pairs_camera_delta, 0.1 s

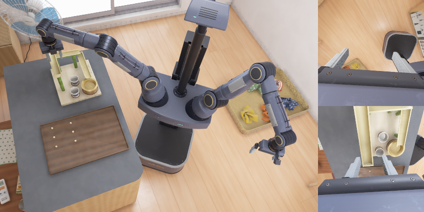R -578 -269 1467, -13 49 86, 91 -29 30, 52. L 537 253 1362, -12 49 86, -95 -30 4, 110. Camera 1509, 12 -50 -86

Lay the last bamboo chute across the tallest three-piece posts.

R: position x=+44 y=-7 z=-23 rotation rx=-0.1 ry=+0.1 rz=-0.1 | L: position x=+1 y=+0 z=+0 rotation rx=+0.0 ry=-0.1 rz=+0.0
